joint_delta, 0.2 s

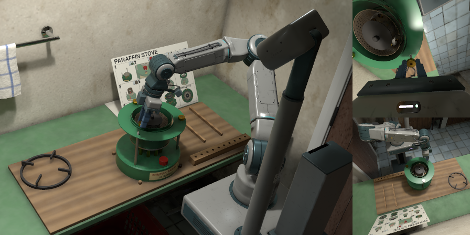R joints 38 57 97 118 -59 69 -170, 444 214 282, 7 20 -98, -94 35 1, 24. Torso joints 575. Base. Camera -630 977 1253, 62 -53 -58, -58 -81 12

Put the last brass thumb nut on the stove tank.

R498503493503494494503496 B500500500
